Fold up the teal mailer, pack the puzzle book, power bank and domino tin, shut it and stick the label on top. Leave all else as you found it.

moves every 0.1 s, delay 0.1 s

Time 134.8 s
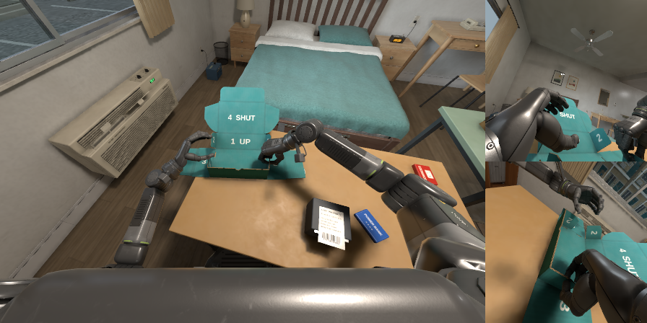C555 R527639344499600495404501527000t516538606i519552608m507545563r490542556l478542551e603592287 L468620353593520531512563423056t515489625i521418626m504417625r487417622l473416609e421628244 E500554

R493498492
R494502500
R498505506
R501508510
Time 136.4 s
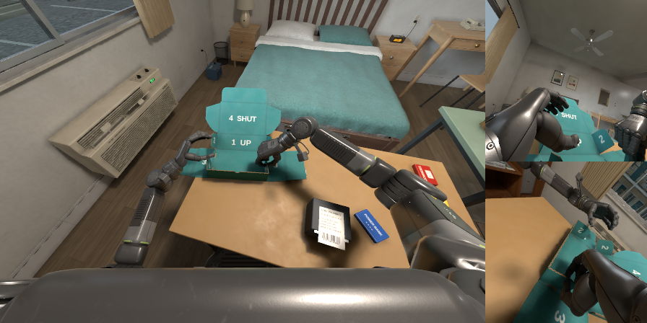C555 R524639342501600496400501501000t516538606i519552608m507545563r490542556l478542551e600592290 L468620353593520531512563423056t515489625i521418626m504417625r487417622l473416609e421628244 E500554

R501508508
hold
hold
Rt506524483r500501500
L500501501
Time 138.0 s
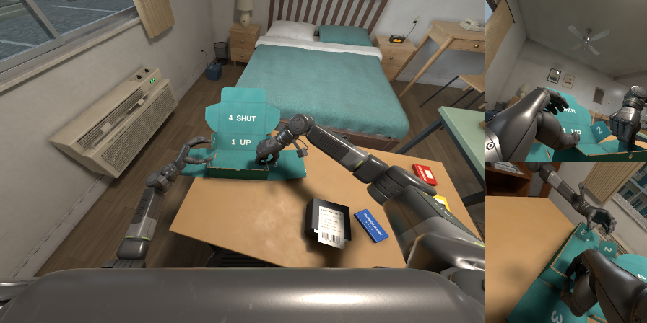C555 R523640345501600495400501496000t516538606i519552608m507545563r490543556l478542551e596592293 L466626353595520526508563423054t518486625i521418626m504417625r487417622l473416609e421627248 E500554

R502499501t500499500i500501500 Lt494506499
Rt500498500 Lt493506499
R501498501t500497500i500502500 Lt493507500
R500491500t500497500i500502500 Lt492506500
R501480502501501500500i500503500 Lt492506500
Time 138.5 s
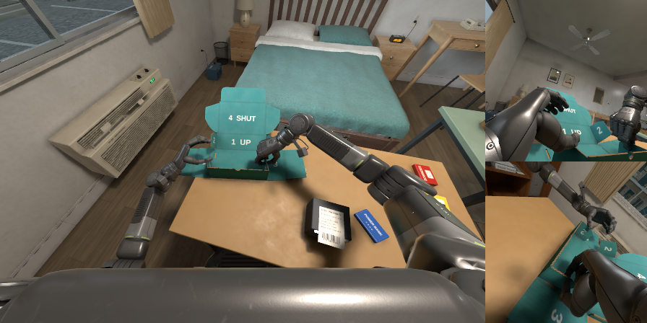C555 R524640344502600495400501495000t516536606i519553608m507545563r490543556l478542551e596591293 L466626353595520526508563422054t518487624i521418626m504417625r487417622l473416609e421627247 E500554

R504465512505504501500t501492502i499510500m500499504r500498503l501498502 Lt491506499
R508456525508507501500t500488502i498514500m500499506r500497504l500499502e508479508 Lt491506499
R510462540509509501500t500490502r500498506l501498505
R511476552509510500500t500496500m499500506r500499503l500499503 Lt491507499
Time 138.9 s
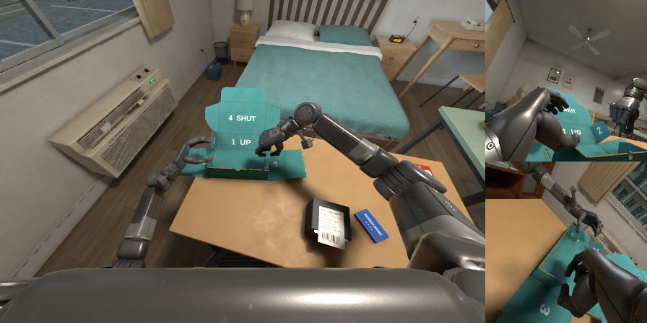C555 R525627350501600501400501501010t517529607i518563608m507544566r490541558l478541552e599586294 L466626353595520526508563422055t517488625i521418626m504417625r487417622l473416609e421627248 E500554

R511497556510510500500m499500505r500500502l501498504
R510512552510509500500t501501499m500500505r500500502l501499503 Lt491507499
R506513532
R502505512503502500500r500500502l500500502
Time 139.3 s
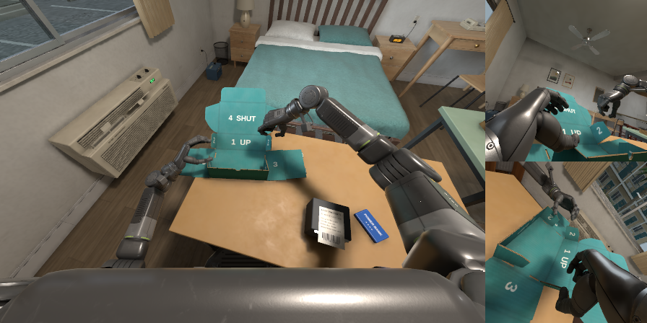C555 R530624372501599514401499515017t517525607i517569608m506544573r490540562l479539557e594583300 L466626353595520526508563422055t516488625i521418626m504417625r487417622l473416609e421627247 E500554

Rr500500502 Lt490507498
Rr500500502l500500501
Rr500500502l500500501 Lt490507498
Lt490508499
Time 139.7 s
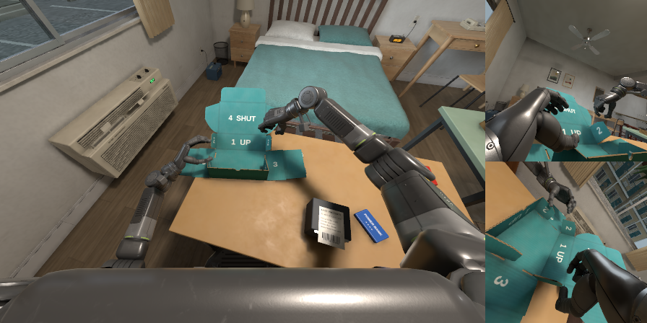C555 R531625375502599517401499517016t517525607i517569608m507544574r490540565l479539559e593583300 L466626353595520526508563422055t516487624i521418626m504417625r487417622l473416609e421627247 E500554

R499501501
Lt489508499
Lt489508499
hold
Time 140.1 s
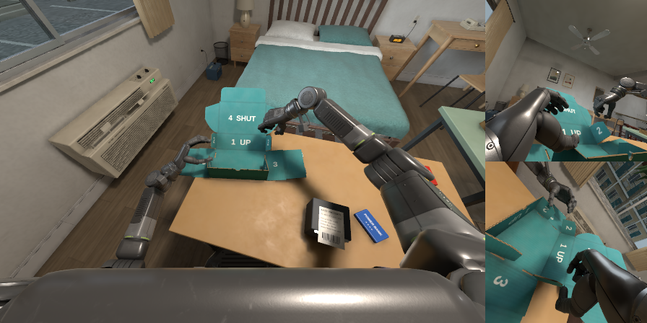C555 R531625375502599517401499517016t517525607i517569608m507544574r490540566l478539559e592583300 L466626353595520526508562422056t515489625i521418626m504417625r487417622l473416609e421627247 E500554

hold
R500509500500499500500t500502500i500499500
R501519500t500506498i501494498m500500499r500500499l501501499
R501522500t500502500i500497500m499500500r500500501l501500500 Lt489507498
R500518500t500503500i500495500r500500501
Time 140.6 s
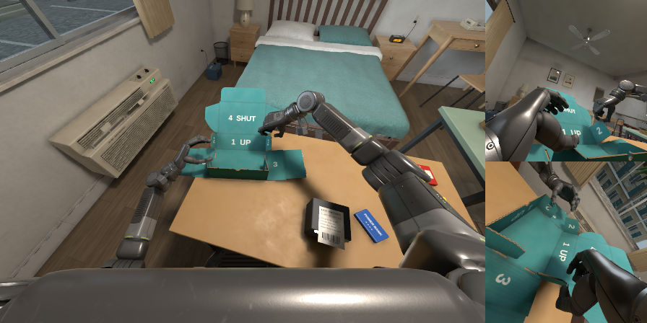C555 R531630375502599517401499516012t517528606i518566607m507544574r490540566l479539559e592585300 L466626353595520526508562422056t515489625i521418626m504417625r487417622l473416609e421627247 E500554

R499510500i500497501r500500501
R499503500t500502500
Rt500503500 Lt489508498
Rt501506497i502492496m500500498r500500498l500501499
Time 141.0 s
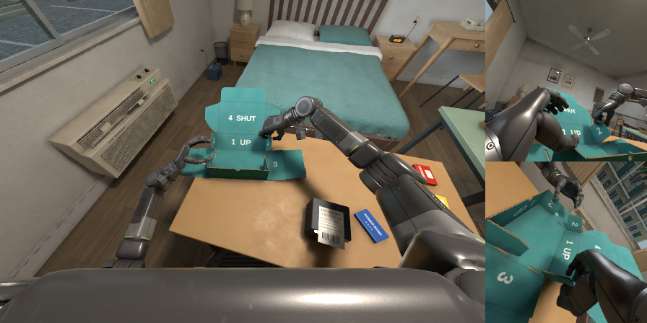C555 R531634375501599517401499516008t517530606i518563608m506544574r490540567l479539560e591587299 L466626353595520526508562422056t515488624i521418626m504417625r487417622l473416609e421627247 E500554

Rt500501500i500497500m501500500r500500499l500501500
Rt500503500i500495500m500500501
Ri500497502r500500501l500500501
Rt500503501i501496501m500500501 Lt489509499
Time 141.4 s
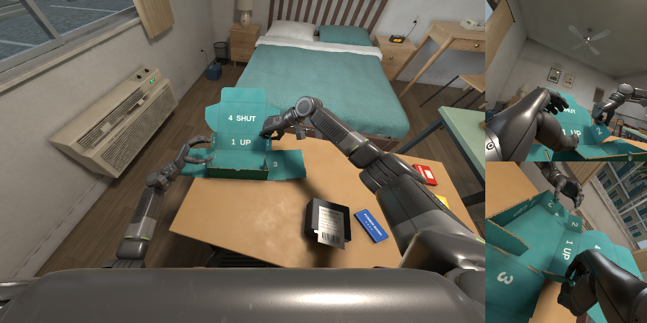C555 R531634375501599517401499516002t517534606i518558608m506544574r490540566l479540559e591587299 L466626353595520526508562422055t515488624i521418626m504417625r487417622l473416609e421627248 E500554

Rt500503500i501495500
Rt500503500i500495499
Rt500503500
Rt501505497i501494496m500500499r500500499l500500499 Lt489508498
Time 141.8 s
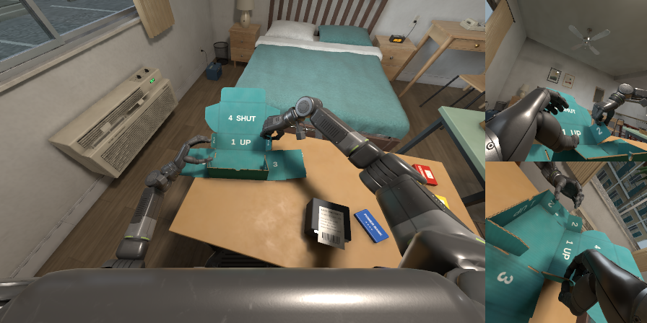C555 R531634375501599517401499516000t517536607i519554609m506544574r490540566l479539560e591587299 L466626353595520526508562422057t515489625i521418626m504417625r487417622l473416609e421627247 E500554

Rt502514491i503486490m500500497r500500497l500500497
Rt503522484i505479482
Rt503522484i505478482m500500497r500500497l501500497
R501500500501500500500t504522485i505477482m500500497r500500497l501501498
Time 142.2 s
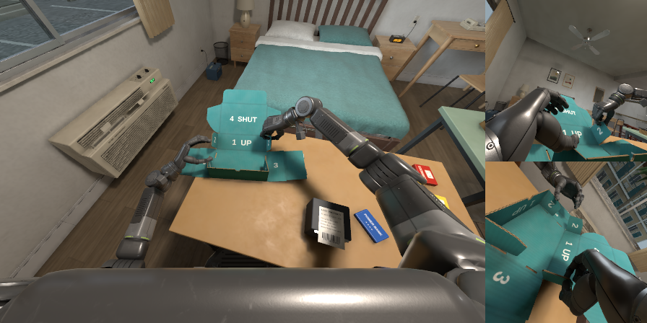C555 R531634375501599517401499515000t517539605i519553608m506544572r490540564l478539557e591587299 L466626353595520526508562422056t515489624i521418626m504417625r487417622l473416609e421627247 E500554

R500501495503500500500m500500497l501501498
R498502490504500499500m500500497r500500497l500500498
R497503485506500499500i505478481m500500497r500500497l500500498
R496504483507500499500e517504486
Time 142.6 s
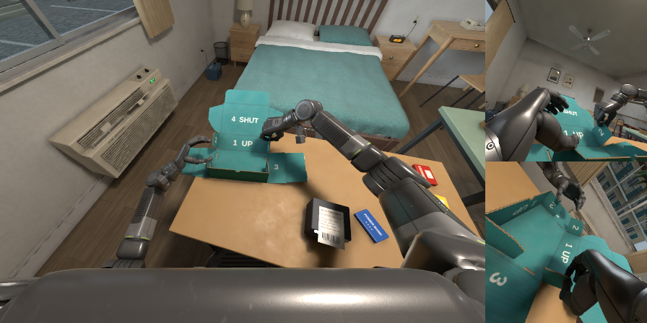C555 R530634373501598521401498515000t517539606i519552609m507544568r490540560l479540555e593588297 L466626353595520526508562422056t515489624i521418626m504417625r487417622l473416609e421627247 E500554

R496507481507500499500m500500497r500501497l500501498
R496510482507500499500
R495513482506500499500m500500497l500501498 Lt490508498
R496515483506500499500
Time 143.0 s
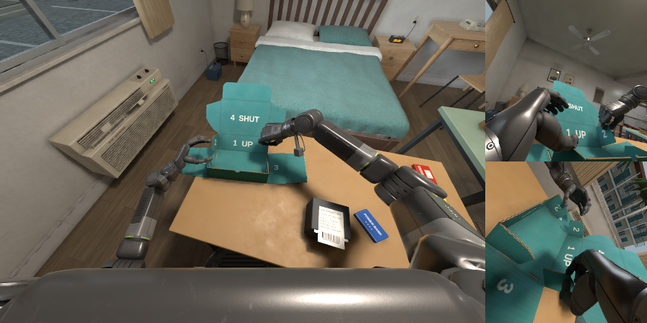C555 R528634367502594533401496515000t518539605i519553608m507544565r490541557l478541552e599590292 L466626354595520526508563422055t514488624i521418626m504417625r487417622l473416609e421627248 E500554

R497517484506500499500m500501498r500501499l500501499
R499519486506500499500 Lt491509499
R500523488 Lt492509499
R501524490r499501499
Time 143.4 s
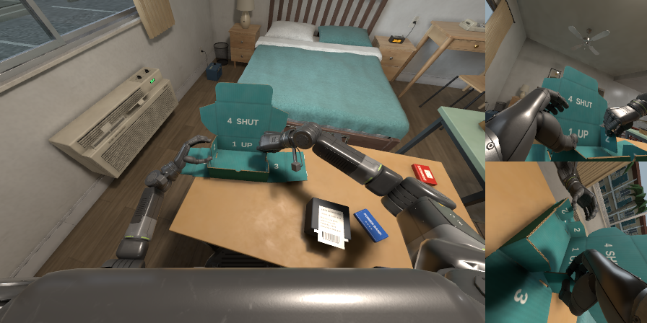C555 R526638361502591542401495515000t518539605i519553608m507545563r490542556l478542551e603593286 L466626354595520526508563423055t513487624i521418626m504417625r487417622l473416609e421627248 E500554

R501518495
Lt493509498
R501508499
hold
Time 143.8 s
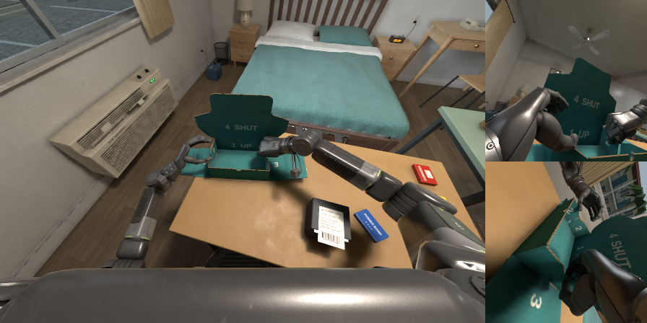C555 R526642359502591542401495515000t518539605i519552608m507545562r490542556l478542551e604595283 L466626354595520526508563422054t515487624i521418626m504417625r487417622l473416609e421627248 E500554

hold
Lt492509499
Lt493508499
hold
Lt493507499
L502505502498507501500t493507499
L507507506492525501500t493506499
L508508509486533501500t493507499
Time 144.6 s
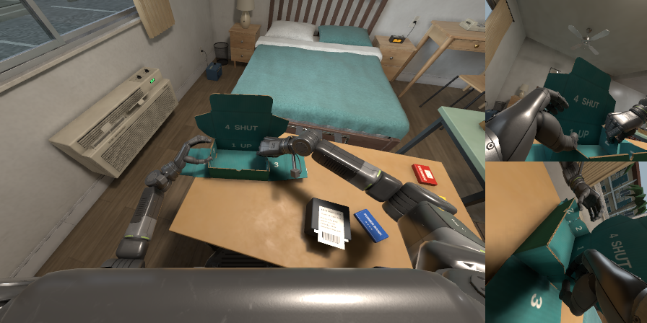C555 R526642359502591542401496515000t518539606i519552608m507545562r490542556l478542551e604595283 L466626354595520522505562422053t515486623i521418626m504417625r487417622l473416609e420627250 E500554

L503509509482521503500
L501509506480507505500t492506499e481487513
L500509503481501505500e481491502
L500509502485500504500t497501501i500501500m500501500e486493501
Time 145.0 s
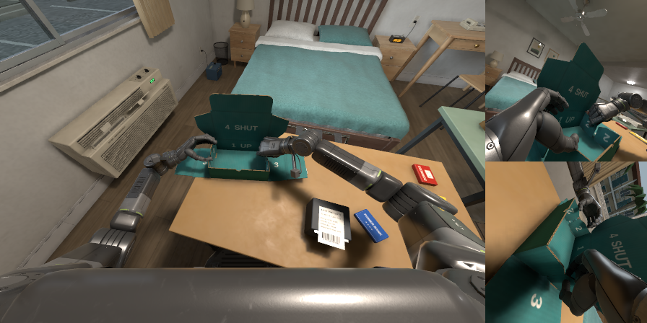C555 R526642358502591542401495515000t518539605i519552608m507545562r490542556l478542551e604595283 L468628355596523487479541411056t516488623i521418626m504418625r487417622l474415609e411619265 E500554

L500509501491499503500t501493502i500504500m500503500e493496499
Rt504522484i505478482r500501500 Lt503484500i500508499m500504499e498499498
Lt502479498i500510499m500505499
Lt501489498i500505499m500502499
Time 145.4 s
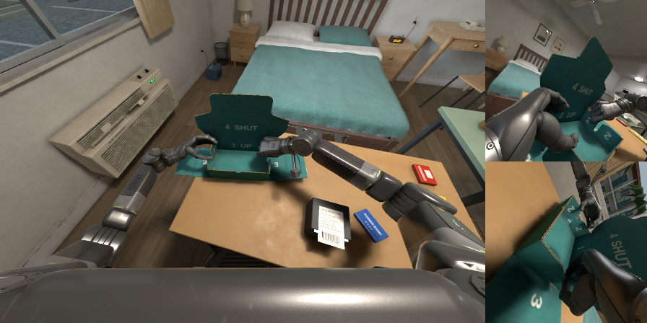C555 R526642359502591542401496515000t518539605i519552608m507545562r490542556l478542551e604595283 L469628356596525485477530407048t515484624i521422625m504420625r489416621l479412608e407617266 E500554

Lt499501500i500499500m500499500
Lt499508502i500495501
Lt499513502i500494501m500499501r499505500l495506502
Lt499513502i500493501m500497501r498502500l495503502
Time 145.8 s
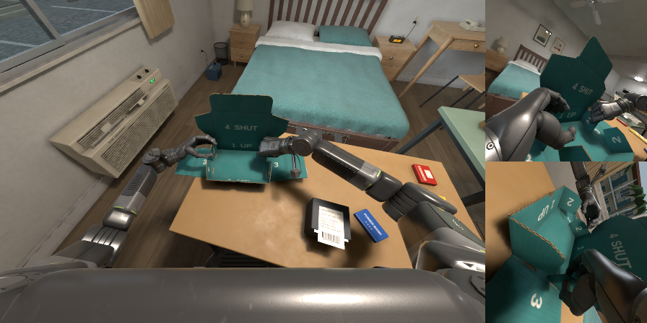C555 R526642359502591542401495515000t518539606i519552608m507545562r490543556l478542551e604595283 L469628356596525485477531408038t516476623i521425625m504421625r489415621l480412607e408617266 E500554

Li500495500r498501500l493504502
Lt500505500r498501500
Ll491504502
L500501499l490505502
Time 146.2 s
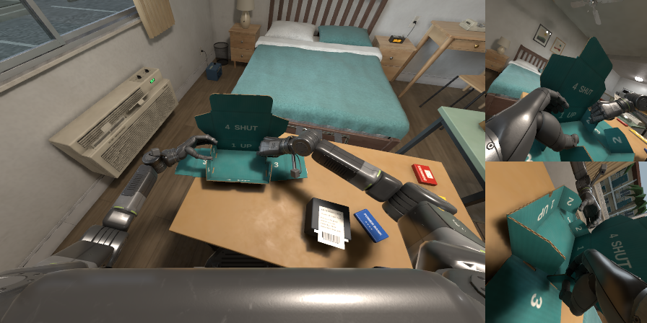C555 R526642359502591542401496515000t518539606i519552608m507545562r490543556l478542551e604595283 L468628356596525485478531408055t515488625i521418626m504419625r490416621l480413608e408617266 E500554

L500489499l488505502
L505482499490502502500t500504500i500496500m500495500r498497500l487502502
L513482497480504504500l490500501
L514489497479503505500l497498500
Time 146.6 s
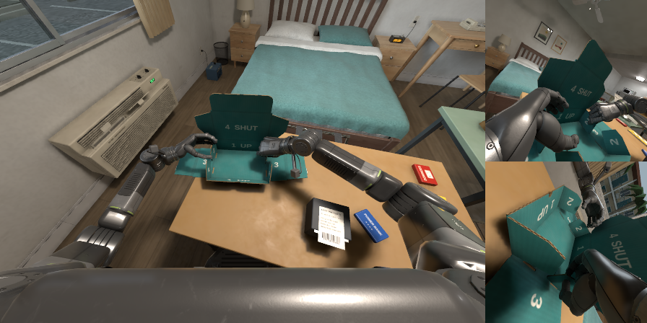C555 R526642358502591542401496515000t518539606i519552608m507545562r490543556l478542551e604595283 L469624355595526483476525406057t515489624i521417625m504417625r488416621l470416610e405616266 E500554

L508498498487502503500r500499500l504497499
L503506500494501502500l506497499
L500511502495500501500
L500510502496500501500l502500500
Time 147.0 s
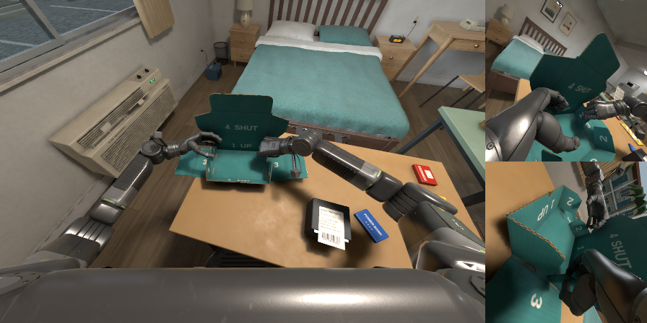C555 R526642358502591542401496515000t518539606i519552608m507545562r490543556l478542551e604595283 L473623354593526474472504404064t515492624i521414625m504414625r487413621l470412609e400611269 E500554

Ll499500500
hold
Ll495499500
L501504500l494499500
R501505500t502512492i502488492 Ll493499501
R501503500t500500499i500499500 Ll492498500
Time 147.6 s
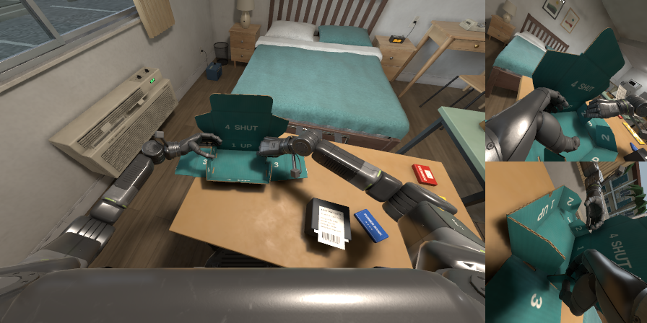C555 R526642359502591542401496515000t518539606i519552608m507545562r490543556l478542551e604595283 L473624354593527474472502404064t515493624i521414625m504414625r488413621l477412609e400611270 E500554

R501501500t500499500i500501500 Ll492499500
R501501500500500499500t500498500i500502500 Ll492499500
R501497500t500497500i500503500
R501488500t500497500i499503500 Ll491497500
